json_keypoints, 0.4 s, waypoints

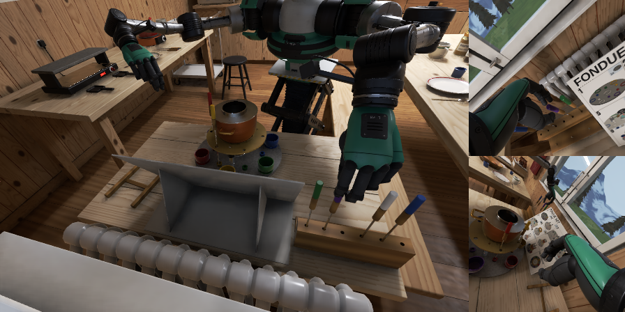R 657 -229 994, 6 24 -97, 26 93 25, 22, tips 15 28 124, 23 65 126, 6 65 125, -10 41 66, -22 39 59. L 730 367 955, -3 0 -100, -94 -33 3, 22, tips 15 -28 125, 24 -65 126, 6 -65 125, -10 -40 66, -21 -39 59. Base. Camera 1034 368 1261, -58 -47 -67, -58 81 -7
{"right": {"points": [649.5, -258.0, 1110.0, 651.3, -248.2, 988.6, 662.0, -209.1, 999.1], "thumb": [14.8, 28.3, 124.2], "index": [23.2, 65.2, 125.7], "middle": [6.3, 65.0, 124.8], "ring": [-9.9, 40.7, 65.5], "little": [-21.6, 39.0, 59.0]}, "left": {"points": [733.3, 367.0, 1075.2, 710.2, 359.8, 955.8, 749.7, 373.7, 954.6], "thumb": [14.7, -28.2, 124.5], "index": [23.8, -64.9, 125.9], "middle": [6.4, -65.2, 125.3], "ring": [-9.5, -40.4, 65.9], "little": [-21.1, -39.0, 59.2]}, "base": [0.0, 0.0, 0.000]}

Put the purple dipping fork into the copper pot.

{"right": {"points": [649.4, -258.1, 1110.1, 651.2, -248.2, 988.7, 661.9, -209.3, 999.2], "thumb": [14.7, 28.8, 124.6], "middle": [6.3, 65.2, 124.9], "ring": [-9.9, 40.7, 65.6], "little": [-20.8, 38.6, 59.9]}, "left": {"points": [732.4, 367.6, 1058.4, 715.6, 362.4, 938.8, 742.9, 372.1, 938.1], "thumb": [15.0, -34.6, 124.3], "index": [23.8, -57.5, 125.6], "middle": [6.3, -58.9, 125.1], "ring": [-10.5, -40.4, 65.9], "little": [-20.9, -39.0, 58.7]}}
